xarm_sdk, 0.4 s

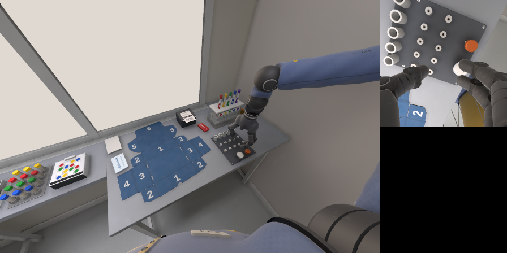R 543 -353 111, 2 1 -100, -82 -57 -2, 49, tips 0 -37 177, 15 35 178, -15 35 178. Base. Camera 136 -20 668, 70 -10 -71, -14 -99 -1
arm.set_servo_cartesian([543.2, -352.6, 111.3, -178.6, 0.0, -54.9])
arm.set_gripper_position(272)
arm.move_thumb(0.0, -36.5, 176.7)
arm.move_index(15.2, 34.8, 178.3)
arm.move_middle(-15.2, 34.7, 177.9)
base.move(0.0, 0.0, 0.0)

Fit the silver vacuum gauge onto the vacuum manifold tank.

arm.set_servo_cartesian([501.2, -358.3, 75.8, -180.1, 0.0, -44.4])
arm.set_gripper_position(271)
arm.move_thumb(0.0, -36.8, 176.6)
arm.move_index(15.2, 34.9, 178.2)
arm.move_middle(-15.2, 34.6, 177.9)
